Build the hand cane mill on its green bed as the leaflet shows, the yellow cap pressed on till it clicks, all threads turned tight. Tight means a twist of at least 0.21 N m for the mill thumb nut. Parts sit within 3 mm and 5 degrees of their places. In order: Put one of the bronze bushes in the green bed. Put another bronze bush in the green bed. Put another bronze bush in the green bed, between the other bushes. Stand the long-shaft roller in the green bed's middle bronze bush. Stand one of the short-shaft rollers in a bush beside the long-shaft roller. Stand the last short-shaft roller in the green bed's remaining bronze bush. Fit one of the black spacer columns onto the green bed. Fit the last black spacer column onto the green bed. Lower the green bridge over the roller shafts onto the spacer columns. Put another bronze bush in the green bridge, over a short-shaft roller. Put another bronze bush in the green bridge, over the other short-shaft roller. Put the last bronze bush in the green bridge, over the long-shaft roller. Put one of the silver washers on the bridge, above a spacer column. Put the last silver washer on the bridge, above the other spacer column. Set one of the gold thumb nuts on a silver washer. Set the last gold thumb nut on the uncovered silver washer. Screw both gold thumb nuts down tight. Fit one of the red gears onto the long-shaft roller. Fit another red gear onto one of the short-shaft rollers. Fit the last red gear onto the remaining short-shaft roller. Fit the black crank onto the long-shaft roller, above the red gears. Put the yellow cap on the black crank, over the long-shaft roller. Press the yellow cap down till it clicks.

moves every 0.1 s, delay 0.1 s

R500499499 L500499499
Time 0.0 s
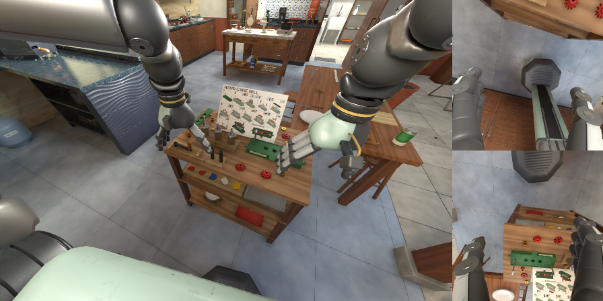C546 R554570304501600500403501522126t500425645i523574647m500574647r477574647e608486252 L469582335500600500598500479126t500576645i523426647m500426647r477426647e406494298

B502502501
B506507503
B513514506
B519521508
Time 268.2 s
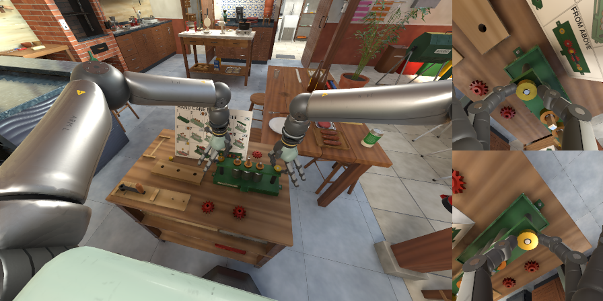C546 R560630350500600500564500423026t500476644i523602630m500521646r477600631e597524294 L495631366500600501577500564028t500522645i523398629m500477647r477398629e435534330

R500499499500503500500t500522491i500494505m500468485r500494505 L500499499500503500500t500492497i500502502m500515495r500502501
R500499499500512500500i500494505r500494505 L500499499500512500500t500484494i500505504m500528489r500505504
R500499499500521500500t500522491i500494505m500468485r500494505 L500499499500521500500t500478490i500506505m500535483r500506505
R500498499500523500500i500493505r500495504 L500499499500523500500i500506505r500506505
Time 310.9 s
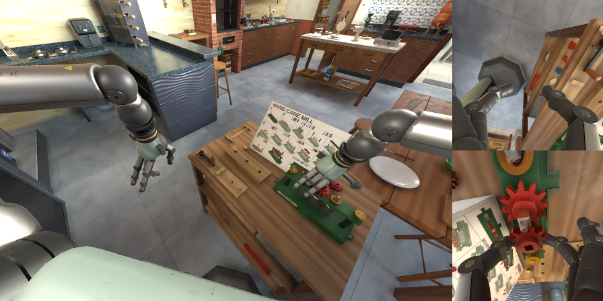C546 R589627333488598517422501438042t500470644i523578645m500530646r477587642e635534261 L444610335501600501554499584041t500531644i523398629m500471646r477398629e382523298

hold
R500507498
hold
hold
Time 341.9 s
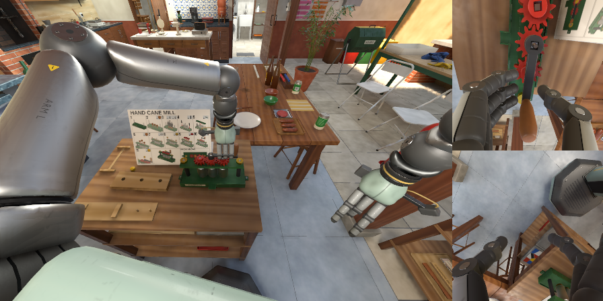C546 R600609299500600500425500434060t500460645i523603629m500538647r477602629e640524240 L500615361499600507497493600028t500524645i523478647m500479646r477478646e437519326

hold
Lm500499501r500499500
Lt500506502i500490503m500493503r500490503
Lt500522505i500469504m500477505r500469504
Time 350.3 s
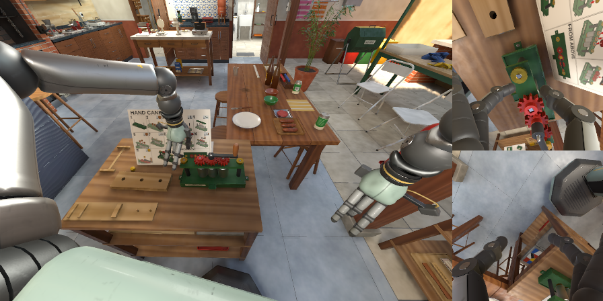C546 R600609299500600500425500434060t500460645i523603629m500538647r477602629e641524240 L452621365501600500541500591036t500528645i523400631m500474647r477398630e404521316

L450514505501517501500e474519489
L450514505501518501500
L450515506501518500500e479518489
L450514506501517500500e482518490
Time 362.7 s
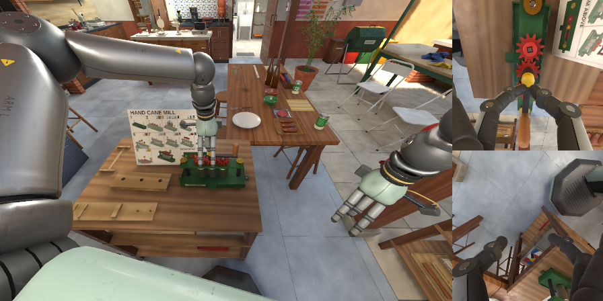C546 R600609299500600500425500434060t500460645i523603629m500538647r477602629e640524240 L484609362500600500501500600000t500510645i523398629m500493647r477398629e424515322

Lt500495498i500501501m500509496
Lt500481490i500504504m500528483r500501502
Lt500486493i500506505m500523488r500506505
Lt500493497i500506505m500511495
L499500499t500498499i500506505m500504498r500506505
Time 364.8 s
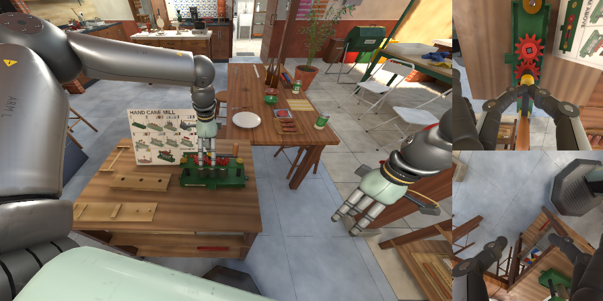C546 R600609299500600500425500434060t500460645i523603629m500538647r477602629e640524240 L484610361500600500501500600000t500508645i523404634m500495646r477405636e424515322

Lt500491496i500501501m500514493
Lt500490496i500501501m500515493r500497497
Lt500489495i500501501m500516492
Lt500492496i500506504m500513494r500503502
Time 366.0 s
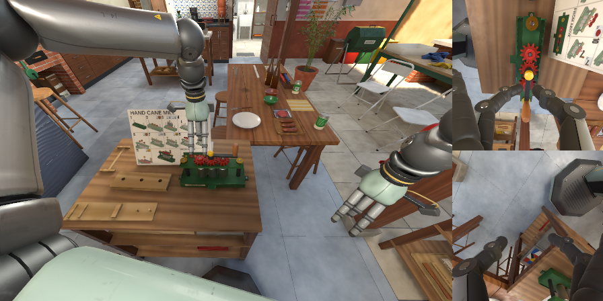C546 R600609299500600500425500434060t500460645i523603629m500538647r477602629e640524240 L474589360500600500501500600019t500519645i523403634m500482647r477399630e416503312

L483490497t500512500m500489500e493493491
L493496498t500512500m500489500e499494495
Lt500512500m500489500
Lt500509500m500491500
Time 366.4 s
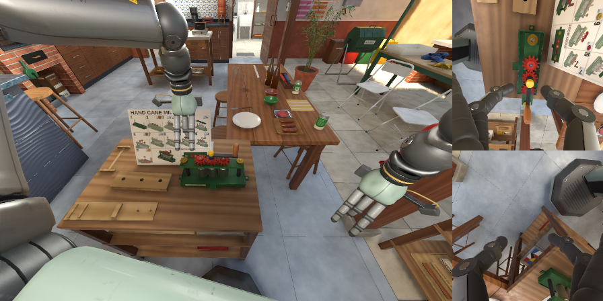C546 R600609300500600500425500434060t500460645i523603629m500538647r477602629e641524240 L469586359500600500501500600045t500532645i523399630m500469647r477397629e414500309

hold
hold
hold
hold
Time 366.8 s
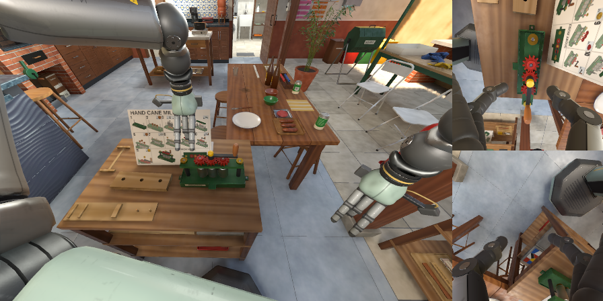C546 R600609299500600500425500434060t500460645i523603629m500538647r477602629e640524240 L469586359500600500501500600058t500539645i523398630m500463647r477397629e414501309

hold
hold
hold
hold
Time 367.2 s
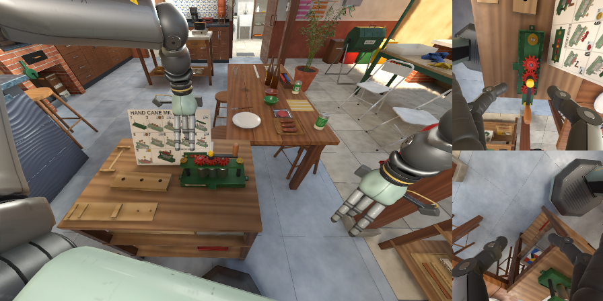C546 R600609300500600500425500434060t500460645i523603629m500538647r477602629e640524240 L469586359500600500501500600059t500539645i523398630m500462647r477397629e414501309

hold
hold
hold
hold
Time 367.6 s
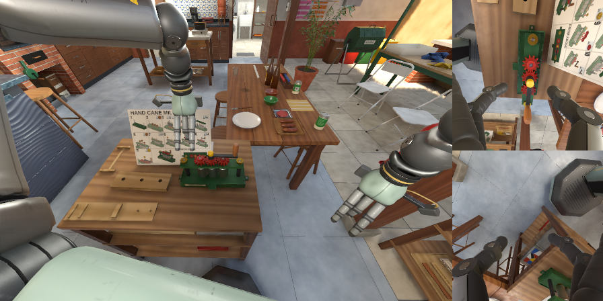C546 R600609300500600500425500434060t500460645i523603629m500538647r477602629e640524240 L469586359500600500501500600059t500539645i523398630m500462647r477397629e414501309

done
